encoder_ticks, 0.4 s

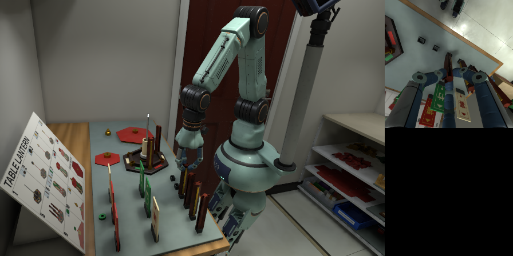R joints -25 12 124 -4 39 -62, 350 164 154, 1 0 -100, 1 100 0, 13, tips 0 -13 147, 14 8 147, -13 8 147. Torso joints 310. Base. Camera 664 823 626, -40 -82 -40, -92 38 13
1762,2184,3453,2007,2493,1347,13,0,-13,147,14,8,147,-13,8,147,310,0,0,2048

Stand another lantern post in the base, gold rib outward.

1763,2166,3444,2009,2520,1347,0,0,6,136,-9,-5,131,11,-6,131,310,0,0,2048
